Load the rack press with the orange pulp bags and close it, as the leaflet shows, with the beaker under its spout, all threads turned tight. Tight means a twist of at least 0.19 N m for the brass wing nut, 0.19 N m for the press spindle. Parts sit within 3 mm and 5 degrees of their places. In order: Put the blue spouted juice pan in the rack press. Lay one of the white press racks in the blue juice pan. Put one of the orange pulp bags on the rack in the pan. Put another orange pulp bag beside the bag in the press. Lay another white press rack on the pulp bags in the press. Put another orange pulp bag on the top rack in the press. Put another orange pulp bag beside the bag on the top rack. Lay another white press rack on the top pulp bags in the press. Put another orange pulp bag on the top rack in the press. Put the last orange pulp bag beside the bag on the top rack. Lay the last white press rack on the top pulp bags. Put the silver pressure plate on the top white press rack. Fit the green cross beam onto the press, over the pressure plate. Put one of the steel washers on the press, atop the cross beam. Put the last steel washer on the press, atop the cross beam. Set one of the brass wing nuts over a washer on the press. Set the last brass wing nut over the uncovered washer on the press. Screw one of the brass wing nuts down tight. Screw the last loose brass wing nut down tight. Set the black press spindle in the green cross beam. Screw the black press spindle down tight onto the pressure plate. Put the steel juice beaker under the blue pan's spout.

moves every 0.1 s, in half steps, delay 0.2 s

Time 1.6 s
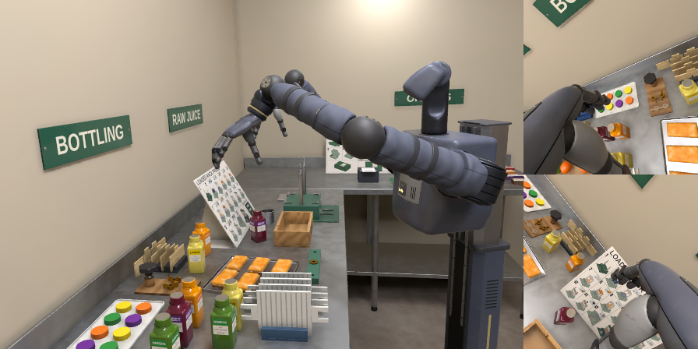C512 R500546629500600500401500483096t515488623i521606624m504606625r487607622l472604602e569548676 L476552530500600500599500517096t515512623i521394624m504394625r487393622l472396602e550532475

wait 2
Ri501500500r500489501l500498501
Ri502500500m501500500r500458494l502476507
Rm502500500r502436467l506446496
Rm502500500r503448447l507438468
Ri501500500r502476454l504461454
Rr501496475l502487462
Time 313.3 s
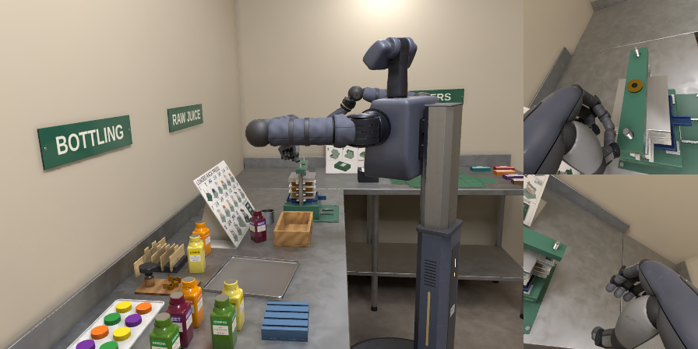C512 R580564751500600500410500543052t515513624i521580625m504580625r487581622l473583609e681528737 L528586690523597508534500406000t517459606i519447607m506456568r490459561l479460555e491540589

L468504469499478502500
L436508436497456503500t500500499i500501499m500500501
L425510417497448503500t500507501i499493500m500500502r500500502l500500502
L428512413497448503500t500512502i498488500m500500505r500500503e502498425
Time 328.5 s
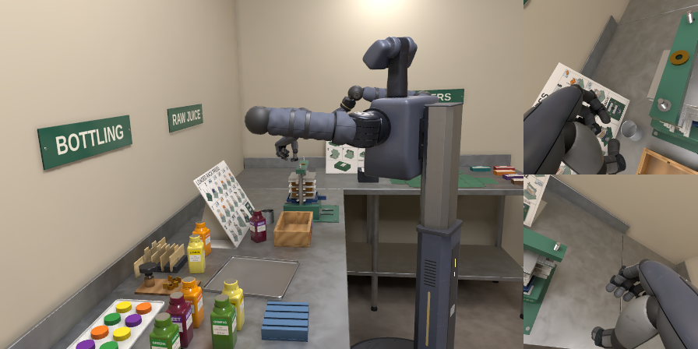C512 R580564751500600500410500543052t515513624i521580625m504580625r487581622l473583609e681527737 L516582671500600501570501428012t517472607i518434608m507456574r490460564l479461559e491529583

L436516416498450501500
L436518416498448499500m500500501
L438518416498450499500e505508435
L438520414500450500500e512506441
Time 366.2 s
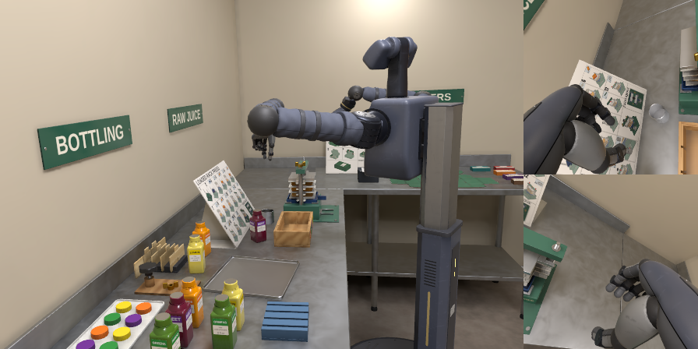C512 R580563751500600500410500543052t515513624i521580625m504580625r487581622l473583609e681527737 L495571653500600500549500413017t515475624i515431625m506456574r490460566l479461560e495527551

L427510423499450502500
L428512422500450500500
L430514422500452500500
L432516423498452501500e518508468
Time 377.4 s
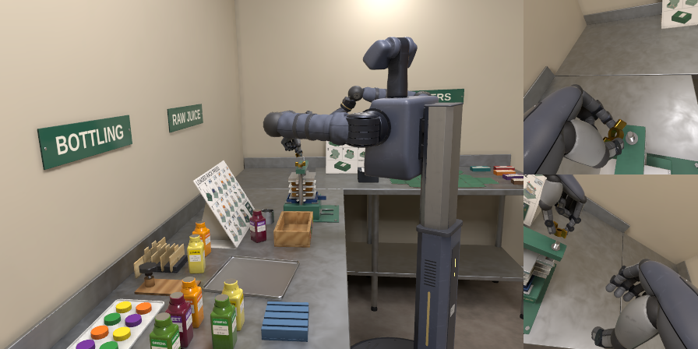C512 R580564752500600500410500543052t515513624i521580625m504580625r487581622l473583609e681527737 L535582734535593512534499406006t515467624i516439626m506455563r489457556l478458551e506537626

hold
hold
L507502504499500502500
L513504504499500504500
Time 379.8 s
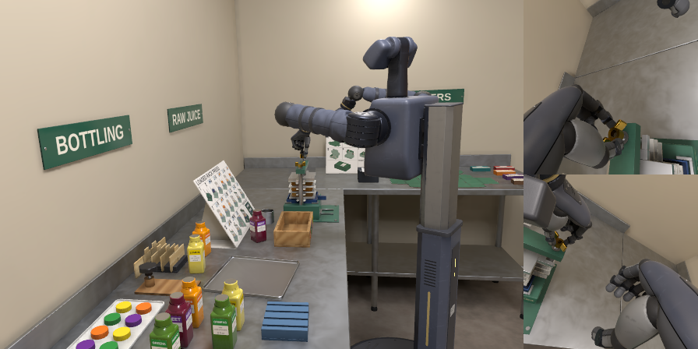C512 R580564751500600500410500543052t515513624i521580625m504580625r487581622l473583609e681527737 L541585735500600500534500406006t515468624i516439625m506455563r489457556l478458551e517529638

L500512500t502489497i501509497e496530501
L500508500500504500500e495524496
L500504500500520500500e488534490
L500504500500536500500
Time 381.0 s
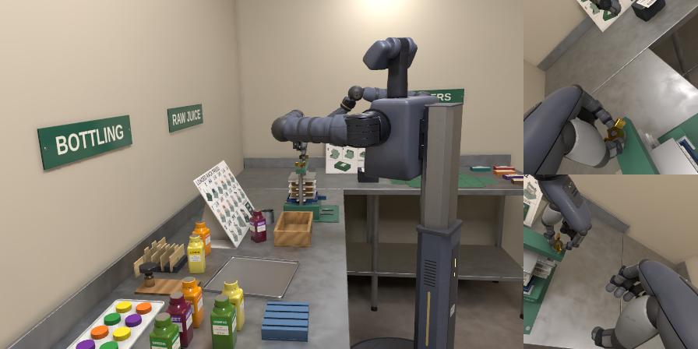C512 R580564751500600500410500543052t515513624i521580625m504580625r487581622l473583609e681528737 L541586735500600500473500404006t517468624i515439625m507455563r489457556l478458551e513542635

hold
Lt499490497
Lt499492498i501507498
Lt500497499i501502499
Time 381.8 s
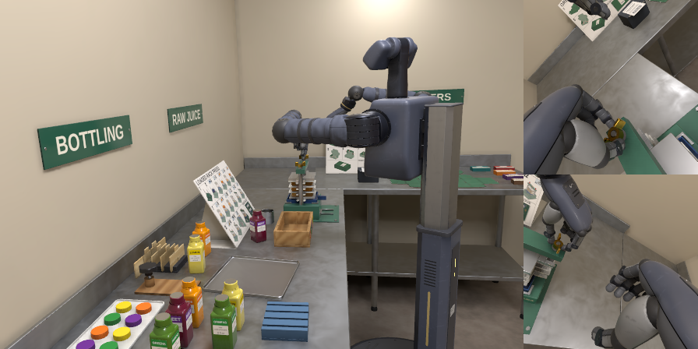C512 R580564751500600500410500543052t515513624i521580625m504580625r487581622l473583609e681528737 L541587735500600500466500406008t517469624i516438625m507455563r489457556l478458551e514544636

Li500496500
Lm500500502r500501502l500501501
Lt499501500m500501507r500502506l501502505
Lt499501500i500499500m500502508r500501504l500501503
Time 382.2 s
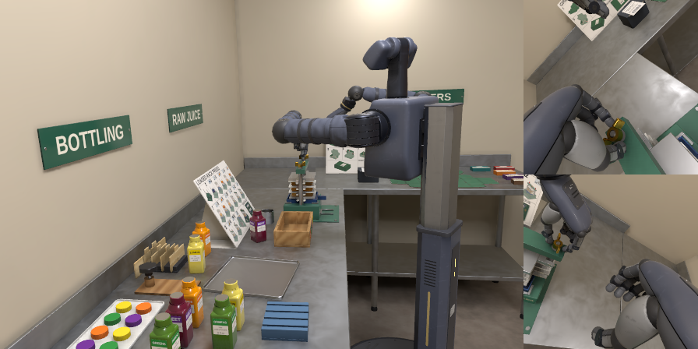C512 R580564751500600500410500543052t515513624i521580625m504580625r487581622l473583609e681528737 L541587735500600500466500406014t517473624i515433625m506455563r489457556l478458551e514544636

L500496500m500501507r501503505l501502505
L500482500t499501500m500500505r501502504l501501504
L500466500m500500502l501501504
L501458498m500500502r500500502
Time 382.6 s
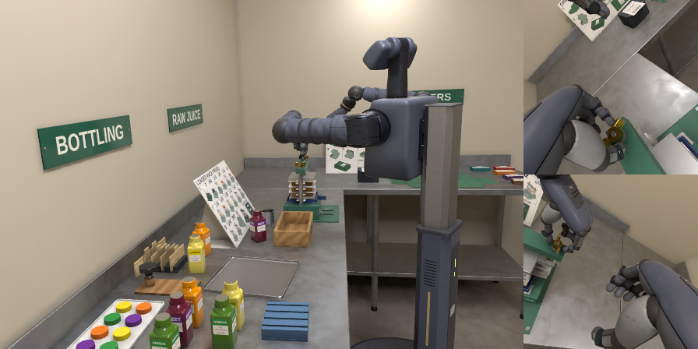C512 R580564751500600500410500543052t515513624i521580625m504580625r487581622l473583609e681528737 L541586735500600500466500406014t516474624i515432625m507457571r490460562l478460556e514544636

L501460498m500500502r500500502l500500502
L500474500r500499501l500500501
L500492500r500499501
hold
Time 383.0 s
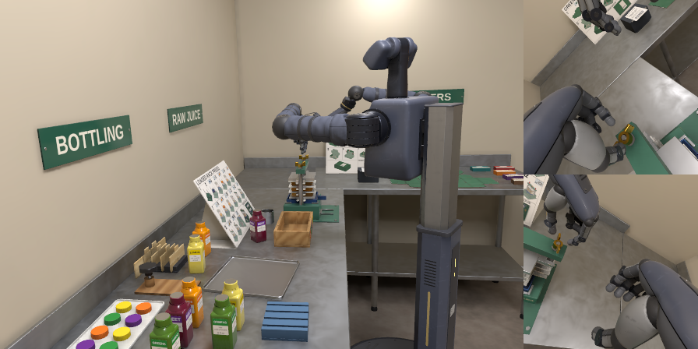C512 R580564751500600500410500543052t515513624i521580625m504580625r487581622l473583609e681528737 L541578735500600500466500406015t515474624i515432625m507457574r491461565l479461559e514540636

hold
Li500499500
Lt515495500i500492501m499500502r500500502
Lt538477493i501463497m498488532r499500516l500501506
Lt550457478i504443486m495445551r496474548l496492530
Lt537443462i507441476m497401530r493423547l487459544
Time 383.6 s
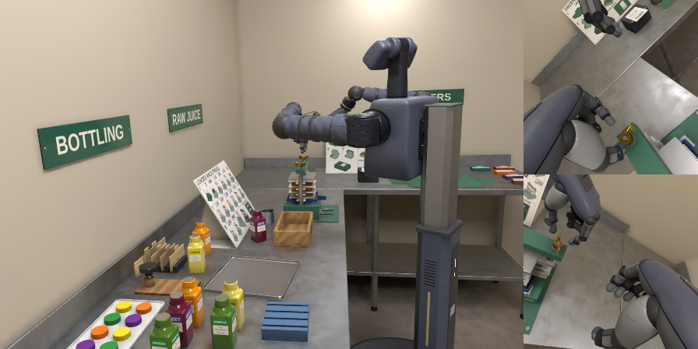C512 R580564751500600500410500543052t515513624i521580625m504580625r487581622l473583609e681528737 L541578735500600500466500406015t518474624i515430625m506457575r491460566l479461560e514540636

Lt504440455i509460476m500402496r493402519l480423523
Lt494461468i508480484m502439477r496423489l481429500
Lt489481484i504496496m502487491l494459487
Lt494498500i499508508m500507506r500490491l500486491
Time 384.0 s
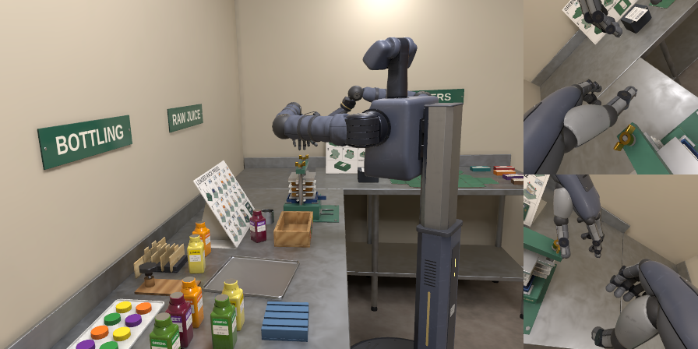C512 R580564751500600500410500543052t515513624i521580625m504580625r487581622l473583609e681528737 L541578735500600500466500406033t567408583i523362603m503358612r483378615l462407603e514540636

Lt495512509i492538525m499547521r501519512l502502502
Lt490527514i491570526m500588500r503566515l507538513
Lt479540509i494579515m502592464r506595483l515573496
Lt468546496i499554502m503559454r506576450l516570468
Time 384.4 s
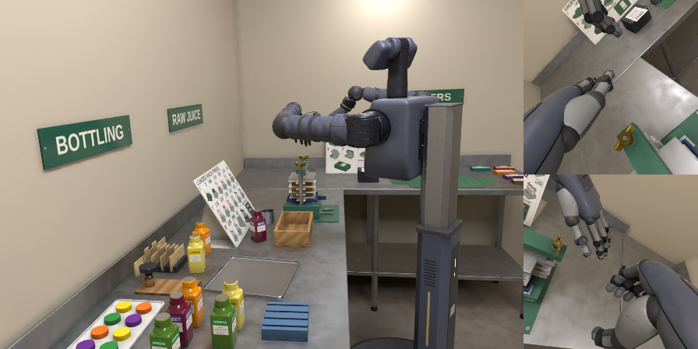C512 R580564751500600500410500543052t515513624i521580625m504580625r487581622l473583609e681528737 L541578735500600500466500406018t557401579i523370610m504364616r483363605l460382591e514540636

Lt476533494l506541457
Lt486518494i500505499
Lt495505498i500503499m500501494l504500490
L500496494500498500500t496503498i500505499m500500494l501500497
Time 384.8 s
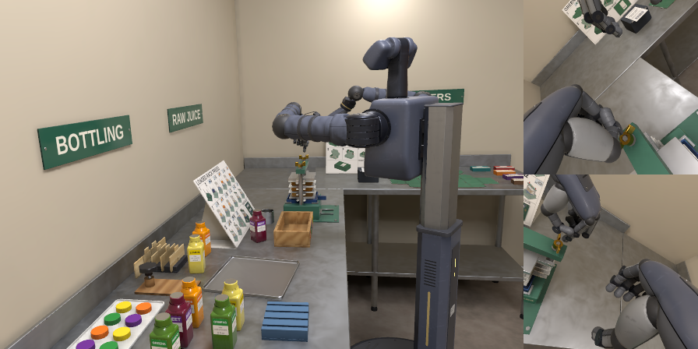C512 R580564751500600500410500543052t515513624i521580625m504580625r487581622l473583609e681528737 L541578735500600500466500406000t526451582i517447626m506456580r490460569l476462565e514540636

L492486466504478499500r500500499e463480457
L484474435509456499500i500504499m500500498
L482470415511448497500i500502500
L483472413511446497500
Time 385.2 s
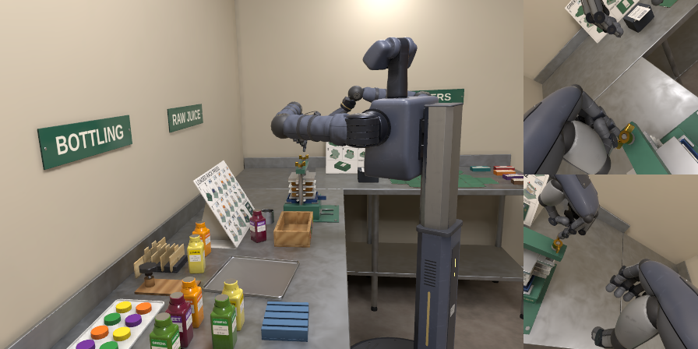C512 R580564752500600500410500543052t515513624i521580625m504580625r487581622l473583609e681528737 L540576731500600502476502403000t521455580i517451625m506456574r490460566l477461560e507536628

L486480416511446499500
L488488421510446501500
L490498422510444503500
L490506422510444503500
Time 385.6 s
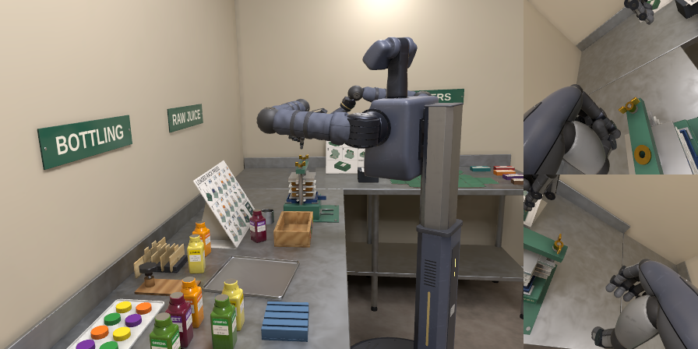C512 R579563751500600500410500543052t515513624i521580625m504580625r487581622l473583609e681528737 L536571715498599510511510401000t521456580i517453624m506456574r490460566l477461560e500531615

L490514422509444505500
L490522424508444507500e497498495
L492532429508446507500e502502507
L495536436506448506500
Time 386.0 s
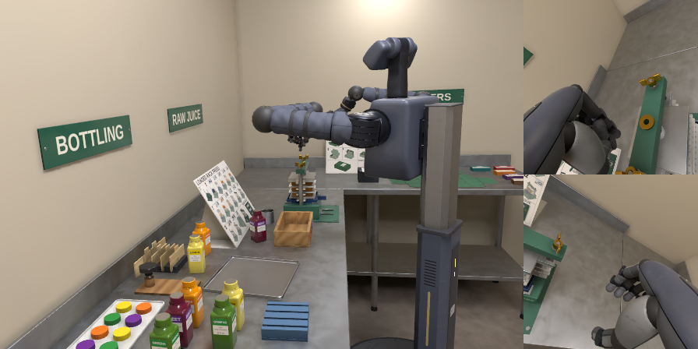C512 R580564751500600500410500543052t515513624i521580625m504580625r487581622l473583609e681527737 L533573696489598517553520418000t521456580i517453624m506456574r490460566l477461560e496530607

L498526460503466505500
hold
hold
hold
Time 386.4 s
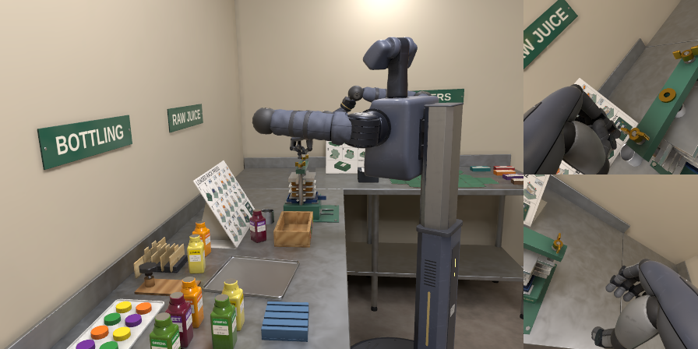C512 R580564751500600500410500543052t515513624i521580625m504580625r487581622l473583609e681527737 L532578685480596518574527438000t521456580i517453624m506456574r490460566l477461560e497532610

L501516496
L502530494498500499500
L501534496
L498526501
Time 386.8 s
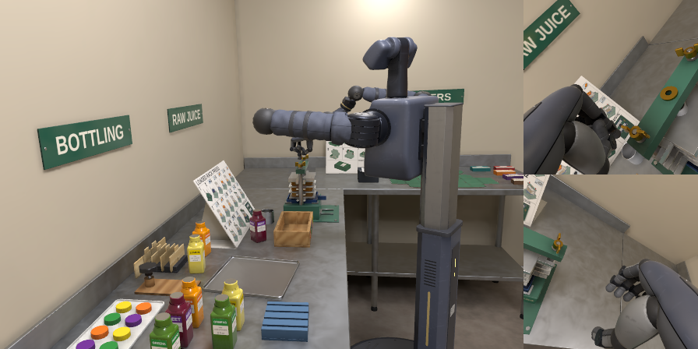C512 R580564751500600500410500543052t515513624i521580625m504580625r487581622l473583609e681527737 L532580685480597517574526437000t521456580i517453624m506456574r490460566l477461560e497534610

L483516516
L472506529e499496498
L483500541
L507498544
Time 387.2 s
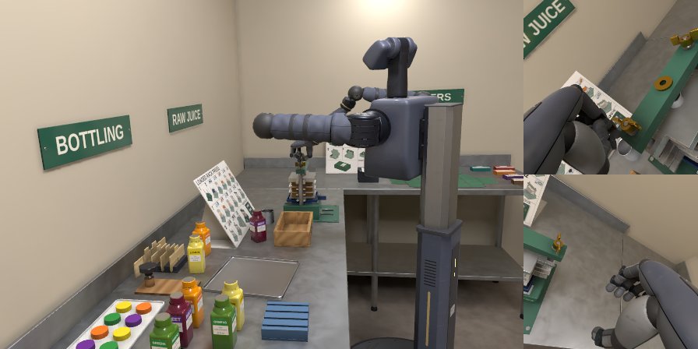C512 R580564751500600500410500543052t515513624i521580625m504580625r487581622l473583609e681528737 L530585687481597516574525437000t521456580i517453624m506456574r490460566l477461560e497536610

L532500531
L546502512i500497501
L543500484
L527500460
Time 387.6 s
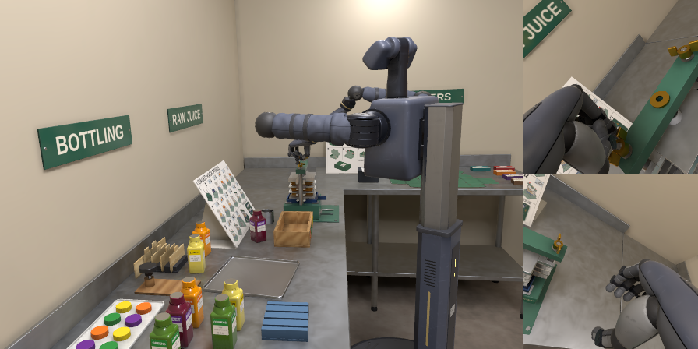C512 R580564751500600500410500543052t515513624i521580625m504580625r487581622l473583609e681528737 L532585694481597516574525437000t521456580i517453624m506456574r490460566l477461560e501536618

L500500452e487492475
L471500458i500501500e481490459
L453500482i499500500
L451502508
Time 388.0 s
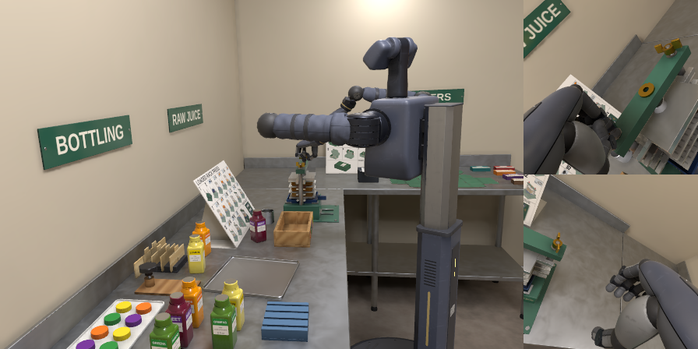C512 R580564751500600500410500543052t515513624i521580625m504580625r487581622l473583609e681527737 L537585688481597517573526437000t521456580i518452625m506456574r490460566l477461560e500536616

L469500534
L492502546i499497501
L521500540
L540500525
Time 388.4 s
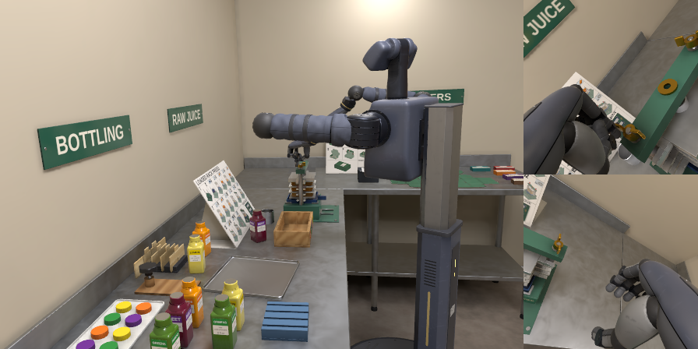C512 R579563751500600500410500543052t515513624i521580625m504580625r487581622l473583609e681528737 L528585690481597516574525437000t521456580i517453624m506456574r490460566l477461560e498536612

L545500497e517496532
L538500472
L513500456i500502499
L489502453
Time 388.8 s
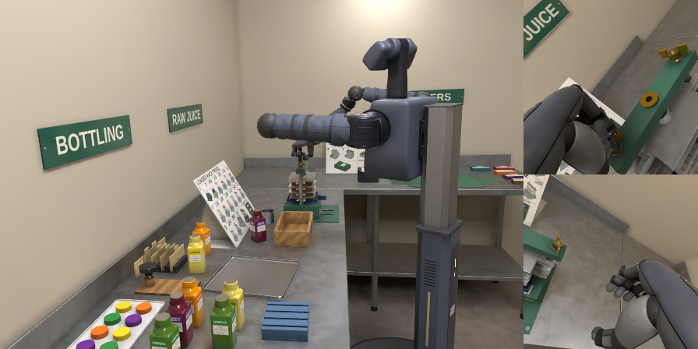C512 R580563751500600500410500543052t515513624i521580625m504580625r487581622l473583609e681527737 L536585693480597516574525437000t521456580i517449626m506456574r490460566l477461560e501536618

L459502464i500503499
L449500489
L456500520
L476500543
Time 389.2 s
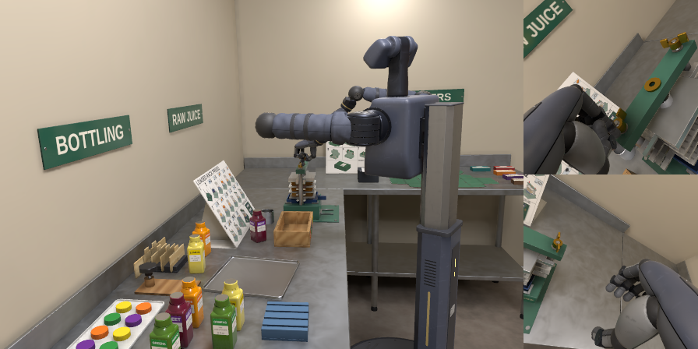C512 R580564751500600500410500543052t515513624i521580625m504580625r487581622l473583609e681527737 L532586686481597517574526437000t521456580i518454624m506456574r490460566l477461560e497536610

L509502547i499497501e517494534
L533502537i499497501
L543500511i499497501
L543498484
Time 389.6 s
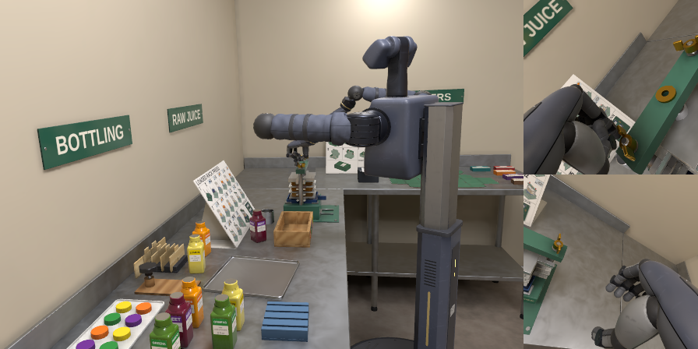C512 R580564751500600500410500543052t515513624i521580625m504580625r487581622l473583609e681527737 L529586692481597516574525437000t521456580i517454624m506456574r490460566l477461560e498536613

L526500462
L504500453i500503499
L474500456
L452500473i500501500
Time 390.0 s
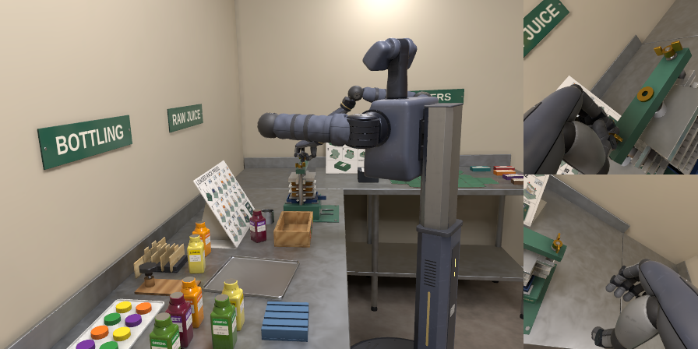C512 R580564752500600500410500543052t515513624i521580625m504580625r487581622l473583609e681528737 L538586690481597517573526437000t521456580i517450625m506456574r490460566l477461560e500537616

L449500503e488492471
L463500531e496490493
L492502546
L520502546i499497501
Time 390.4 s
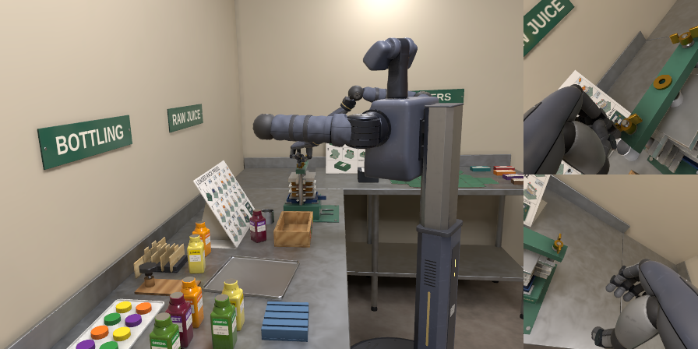C512 R579563750500600500410500543052t515513624i521580625m504580625r487581622l473583609e681527737 L530586686481597517574525437000t521456580i518454624m506456574r490460566l477461560e497536610

L540500527
L546500499
L536500471
L518500455
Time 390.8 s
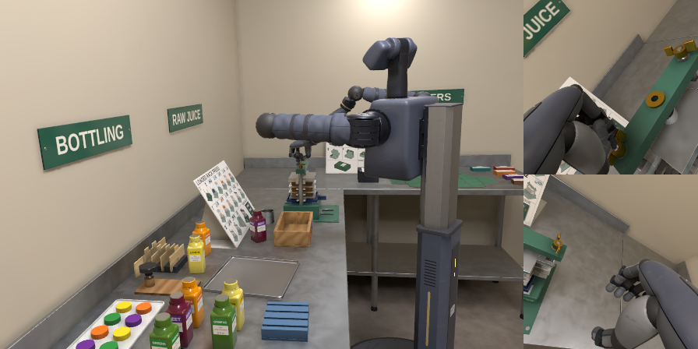C512 R580564751500600500410500543052t515513624i521580625m504580625r487581622l473583609e681528737 L533586694481597516574525437000t521456580i517450625m506456574r490460566l477461560e501537618

L491500455e486492471
L465500458i500502499
L468500474
Li500499500
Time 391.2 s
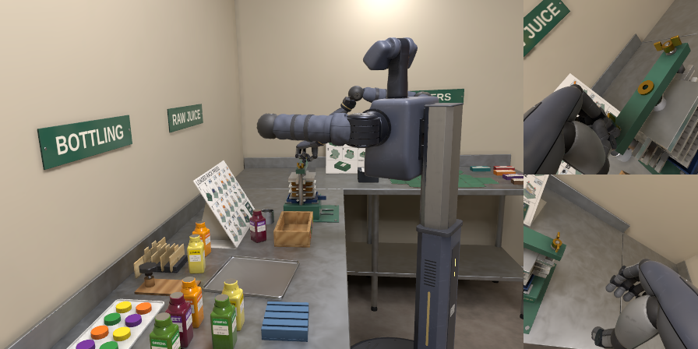C512 R580564752500600500410500543052t515513624i521580625m504580625r487581622l473583609e681528737 L537586688480597517573526437000t521456580i517452625m506456574r490460566l477461560e499537615

hold
L503500505i499497501
Li499496502
hold
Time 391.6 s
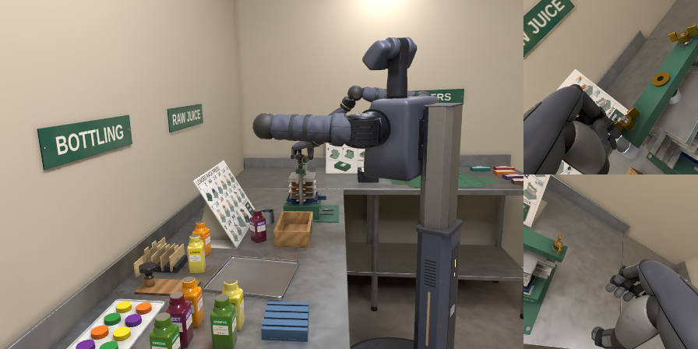C512 R580564751500600500410500543052t515513624i521580625m504580625r487581622l473583609e681528737 L533586684481597516574525437000t521456580i518454624m506456574r490460566l477461560e497536611

L494500500
L489500503i500499500
L486500506
L485500508i500499500
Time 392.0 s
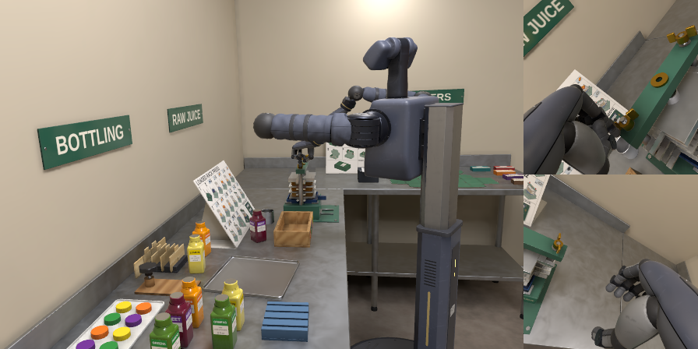C512 R580564751500600500410500543052t515513624i521580625m504580625r487581622l473583609e681528737 L532586685481597516574526437000t521456580i517452625m506456574r490460566l477461560e497536611

L485500508i499496501
L486500510i499495502
L488500511i499494502
L492502514i499493502
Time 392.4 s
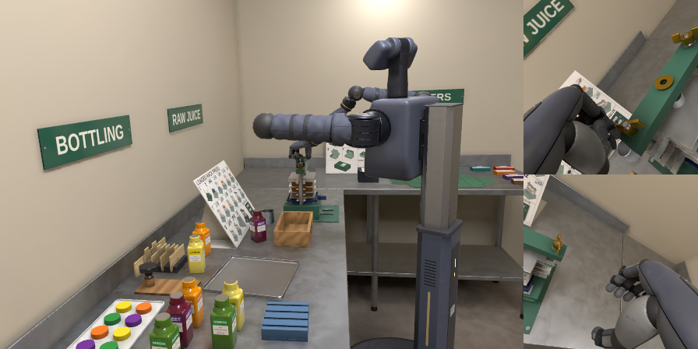C512 R580564751500600500410500543052t515513624i521580625m504580625r487581622l473583609e681528737 L530586686480597516574525437000t521456580i518455623m506456574r490460566l477461560e497536610

L492502514i499495502
Li499493503
Li499493503
Li499494502
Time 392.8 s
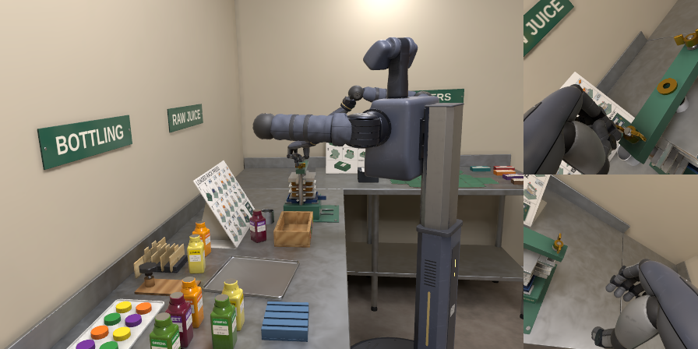C512 R580563751500600500410500543052t515513624i521580625m504580625r487581622l473583609e681528737 L528586688480597516574525437000t521456580i518458622m506456574r490460566l477461560e497536610

hold
L500502508
L500502513i499494503
L500500515i499494503
hold
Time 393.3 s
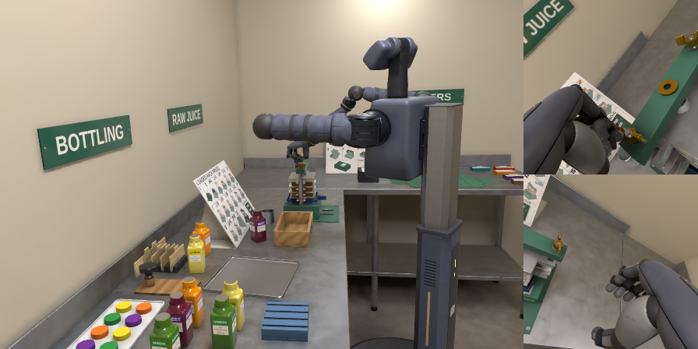C512 R580563751500600500410500543052t515513624i521580625m504580625r487581622l473583609e681528737 L528586688480597516574526437000t521456580i519459621m506456574r490460566l477461560e497536610

hold
hold
R503502505 L503500511i498492503
Rt504502501i500504500m500501500
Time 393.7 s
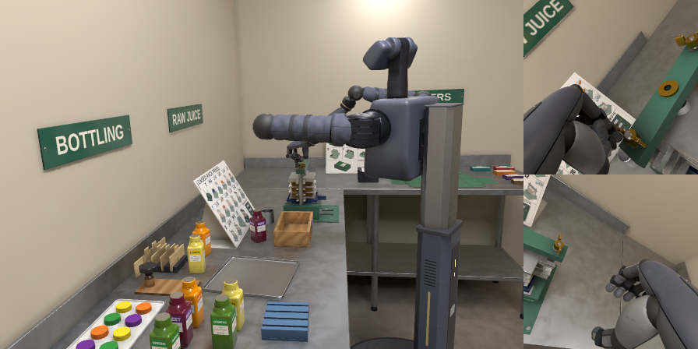C512 R580563750500600500410500543052t515513624i521580625m504580625r487581622l473583609e681528737 L528586689480597516574525437000t521456580i519460621m506456574r490460566l477461560e497537610

Rt529518499i501519498m500513502r500504500l500501500 Li498491503
R499502504t550540486i503541489m500538499r499520500l497507498
Rt550561468i504549481m500558487r497541492l493520493
Rt521569455i504542476m501557476r496549484l490529485
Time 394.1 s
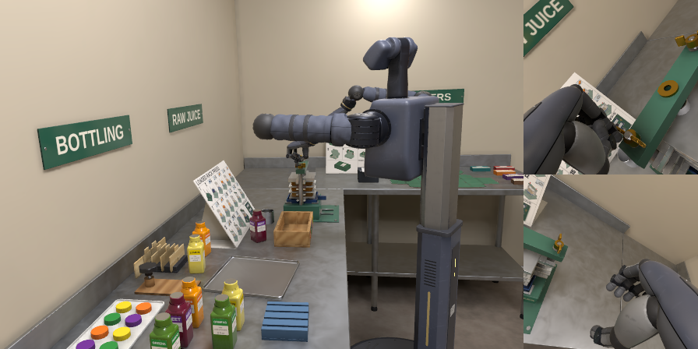C512 R580563750500600500410500543053t532521625i522591625m504587627r487583622l473584609e681528737 L528586689480597516574525437000t521456580i519460621m506456574r490460566l477461560e497537610

Rt490557460i503524482r496542477l491528483 L501500511
Rt488531476m500515488l494521483
Rt495510491i499500500m500502498r499509492 Li498492503
Rt500492506i494477518m499477516r500494505l499502497
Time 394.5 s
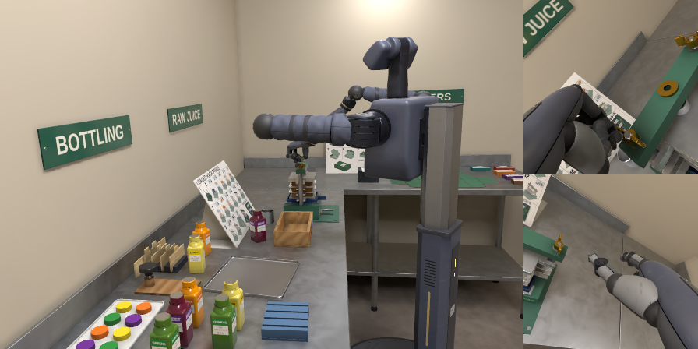C512 R580563750500600500410500543034t564596579i526640601m505650605r483638605l462615594e681528737 L528586689480597516574525437000t521456580i519460620m506456574r490460566l477461560e497537610

Rt493478514i491445529m499430519r502455521l502481512 Li498493503
Rt480465513i492420522m501401487r506411503l510438512
Rt468457502i497428507m503419458r507411465l515422484 Li499493503
Rt469463493i500457497m503460455r505443446l513441462 Li499494503
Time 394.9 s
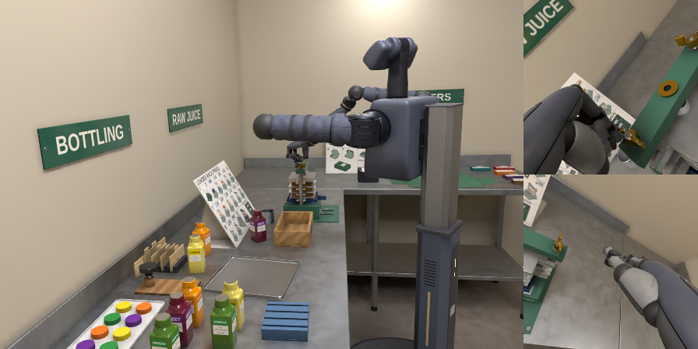C512 R580563750500600500410500543003t557588586i519607623m503605625r484616617l462611595e681528737 L528586689480597516574525437000t521456580i519461620m506456574r490460566l477461560e497537610

Ri501484497m501491477l509475464 Li499495503
Rt491490496i500495499m500498493l504496484 Li499495503
Rt496496498m500500495l501500494
R481510500501496504500i500498500m500500496r500500499l501500495 L506500502i499495502
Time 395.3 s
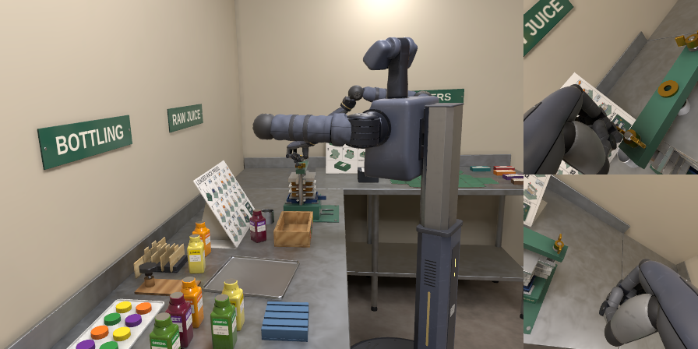C512 R580563750500600500410500543000t525548583i517550625m506544579r490540570l476539567e681528737 L527586689480597516574525437000t521456580i519461620m506456574r490460566l477461560e497537610

R447524490503490509500 L509498490
R422534480504484514500 L507484483e497484491
R416534474505482516500 L503458484i499498501e497468489
R414532472507482519500 L487446473498502499500i499496502
